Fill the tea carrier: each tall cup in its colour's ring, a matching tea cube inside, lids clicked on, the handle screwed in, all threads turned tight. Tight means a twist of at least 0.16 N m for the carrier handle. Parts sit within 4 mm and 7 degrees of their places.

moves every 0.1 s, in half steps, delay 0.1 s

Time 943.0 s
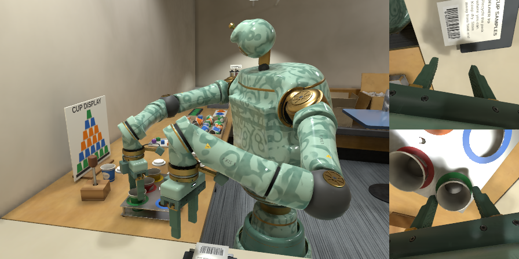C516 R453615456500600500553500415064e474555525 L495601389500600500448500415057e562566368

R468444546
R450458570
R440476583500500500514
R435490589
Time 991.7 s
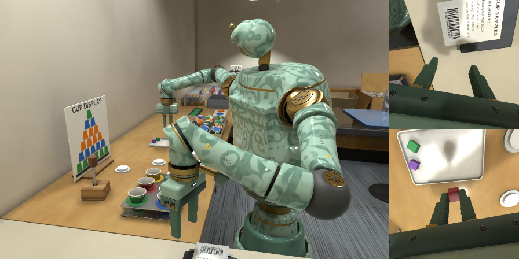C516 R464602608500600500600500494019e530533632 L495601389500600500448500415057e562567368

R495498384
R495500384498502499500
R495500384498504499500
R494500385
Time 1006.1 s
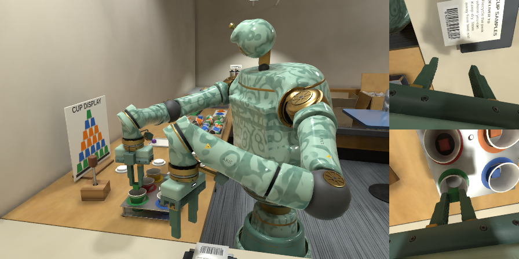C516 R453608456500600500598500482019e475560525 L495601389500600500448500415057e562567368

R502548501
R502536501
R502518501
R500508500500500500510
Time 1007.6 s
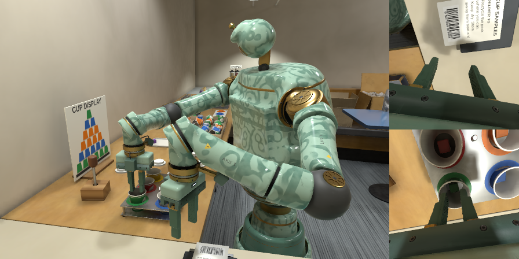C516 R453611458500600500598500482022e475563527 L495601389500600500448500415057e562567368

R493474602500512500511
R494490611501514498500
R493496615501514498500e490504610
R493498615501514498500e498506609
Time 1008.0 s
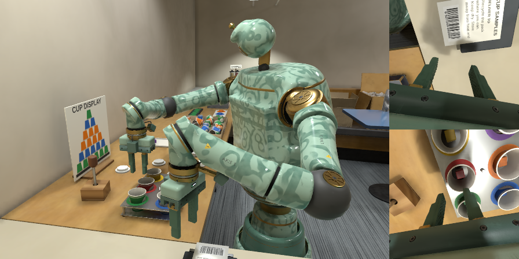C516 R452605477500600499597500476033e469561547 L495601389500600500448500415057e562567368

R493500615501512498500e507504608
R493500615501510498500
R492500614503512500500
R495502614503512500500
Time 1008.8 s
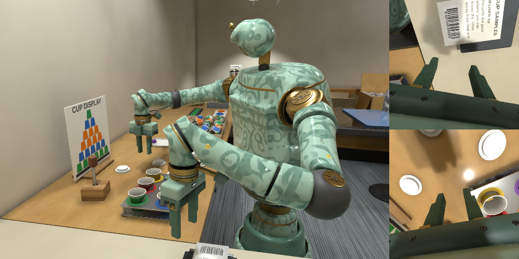C516 R448604524500600500591500459033e476560590 L495601389500600500448500415057e562567368

R493500612501510498500
R493498612503512500500
R493498612502512501500
R495500614500512500500
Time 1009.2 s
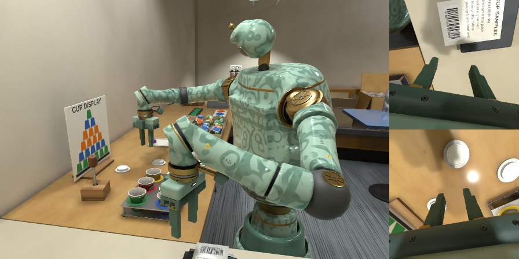C516 R447604547500600500588500452033e487558607 L495601389500600500448500415057e562567368

R493500612500512500500
R494500611501510498500
R493498612503510500500
R493500612502512501500
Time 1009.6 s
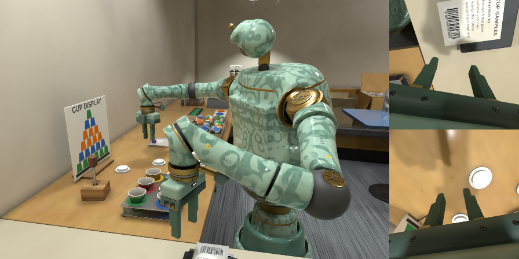C516 R445605571500600499584499445033e499553619 L495601389500600500448500415057e562567368

R494498611500512500500
R494500611500512500500
R493500612502512501500
R493500612502514501500
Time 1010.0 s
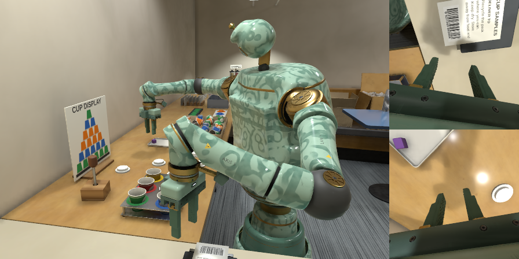C516 R444605594501600499579499438033e509547625 L495601389500600500448500415057e562567368

R494502611500514500500
R495510606500512500500
R495518596502508501500
R496528569
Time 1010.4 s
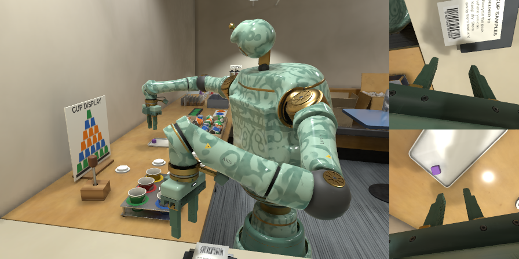C516 R442606617500600499572499431033e513544628 L495601389500600500448500415057e562567368

R498532539
R501522516
hold
hold
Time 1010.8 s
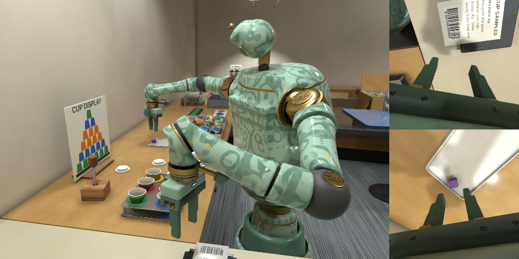C516 R442611627500600500571500430033e513545628 L495601389500600500448500415057e562567368

hold
hold
R500514500
R500530500
R500550500
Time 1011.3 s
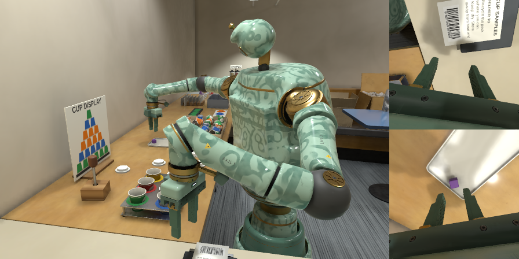C516 R442612627500600500571500430033e513545628 L495601389500600500448500415057e562567368

R498560499500498500500
R501554498
R500538500
R500520500500500500500
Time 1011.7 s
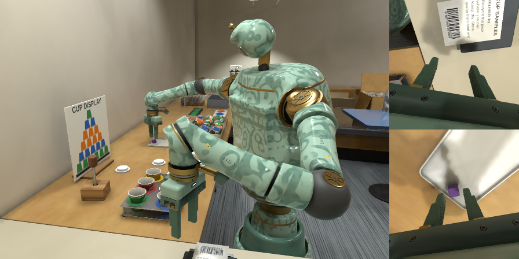C516 R441623627500600500572500430033e511549626 L495601389500600500448500415057e562567368

R500510500
hold
hold
R503498500500500500483
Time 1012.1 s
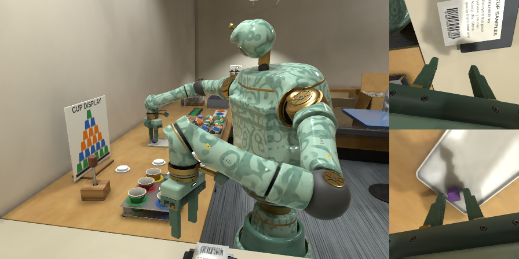C516 R441626627500600500572500430033e510550626 L495601389500600500448500415057e562567368

hold
hold
hold
hold
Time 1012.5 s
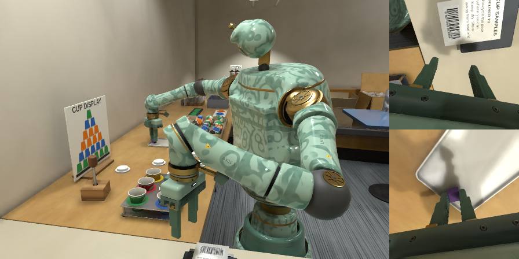C516 R441626627500600500572500430019e510550626 L495601389500600500448500415057e562567368

R500498500500500500496
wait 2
R500500500
R500496500
R500480500
R501458498
R503432490
R505412476
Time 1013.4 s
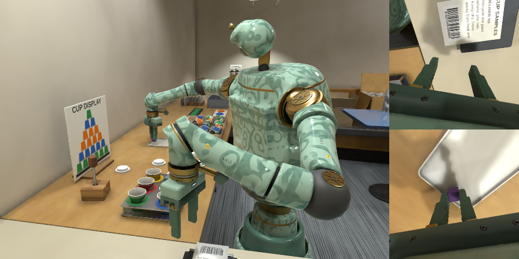C516 R441622627500600500572500430019e511548626 L495601389500600500448500415057e562567368

R510412453
R516426429500502500500
R520450410500510500500
R521472398498518499500
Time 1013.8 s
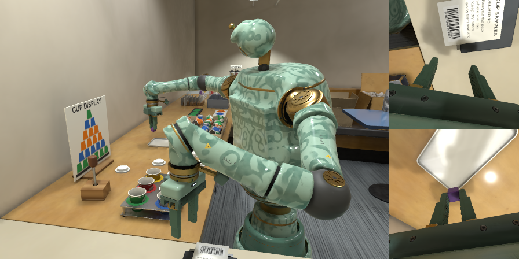C516 R443605618500600500571501430019e515543628 L495601389500600500448500415057e562567368

R522488391498518499500
R523498390498516499500
R524502388498514499500
R524502388498512499500
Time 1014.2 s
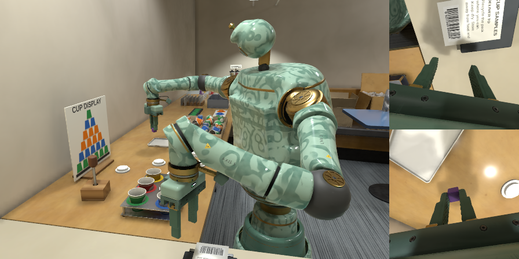C516 R448601596500600501563501422019e513544628 L495601389500600500448500415057e562567368

R524500385498512499500
R524498388498512499500e453524472
R523500390498512499500
R523500390498512499500
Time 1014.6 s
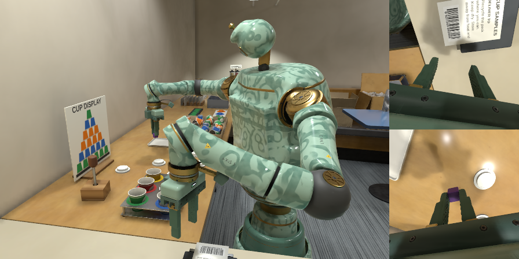C516 R453602573500600501555500417019e505550623 L495601389500600500448500415057e562567368

R524500388498514499500
R523498390497514500500
R524500388499514502500
R525500391500512500500
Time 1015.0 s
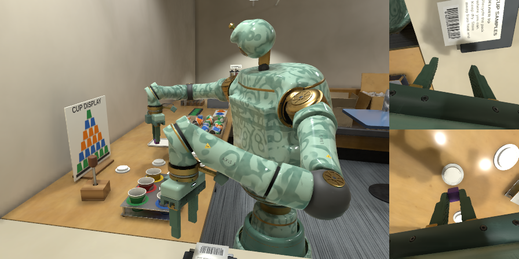C516 R457602550500600500548500412019e492555613 L495601389500600500448500415057e562567368

R525498391498512499500
R522498391498512499500
R523498390498512499500
R523498390498512499500e454506405
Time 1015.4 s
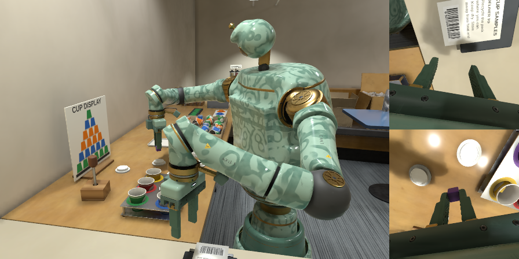C516 R462602527500600501540500408019e479557596 L495601389500600500448500415057e562567368

R525498391497514500500e462506401
R525498391499514502500e467502400
R526500389499512502500
R523500390497512500500
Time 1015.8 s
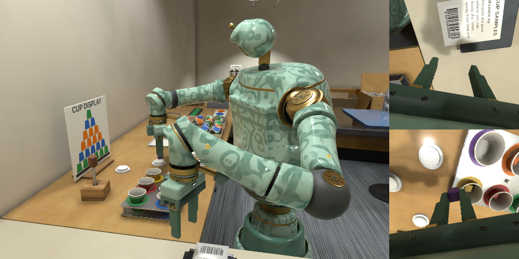C516 R467601504500600501531501405019e470557575 L495601389500600500448500415057e562566369

R523498392498512499500
R523498392498512499500e497496395
R523498392497512500500e505500394
R523500390497512500500e514500395
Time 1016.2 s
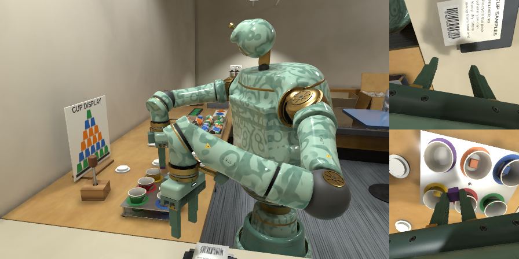C516 R472601481501600501522501403019e467555552 L495601389500600500448500415057e562566368

R523498390497512500500e522496394
R523498392497512500500e529496394
R523500397497512500500e535496401
R521500403498512499500e541496406
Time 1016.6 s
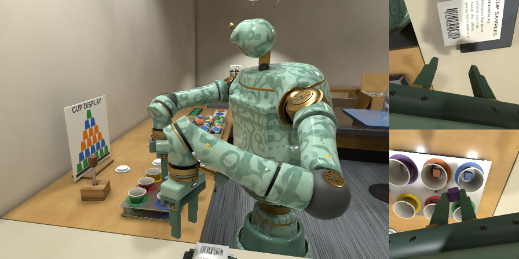C516 R476601459500600501514501401019e472554530 L495601389500600500448500415057e562566369

R516500422498510499500
R511498446499506502500
R503498472
hold
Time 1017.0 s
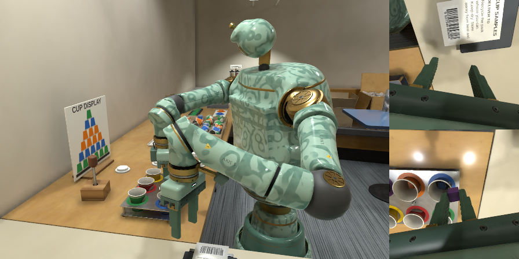C516 R480601442500600501507501400019e480553513 L495601389500600500448500415057e562566368

R500500500
hold
B499499499
B494494491
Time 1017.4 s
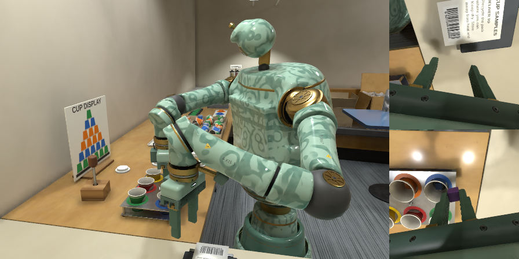C516 R480601441500600500507500400019e480553512 L495601389500600500448500415057e562567369

B485485476
B474475459
B467469448
B464466443
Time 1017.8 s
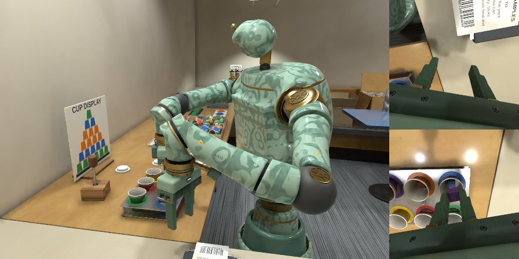C516 R480602454500600501500501400019e485553526 L492601401500600500443500418057e557567377

B466468446
B472473456
B481482470
B492492488
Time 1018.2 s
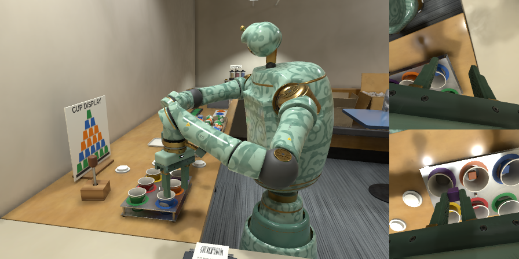C516 R483601488500600500485500401019e499553557 L487600434500600500431500428057e547567399

hold
hold
hold
hold
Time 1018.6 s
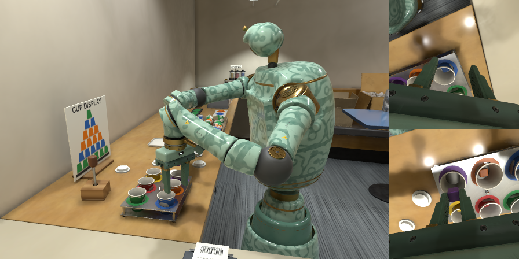C516 R484602491500600501483501401019e502553561 L487601437500600500429500429057e547567402

hold
hold
R503514500
R504532501
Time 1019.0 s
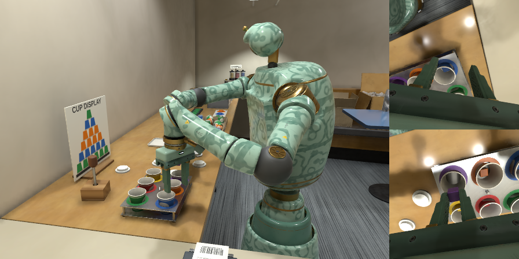C516 R484602492500600500483500401019e502553562 L487601438500600500429500429057e547566402

R503554500
R502566501
R502560501
R502544501
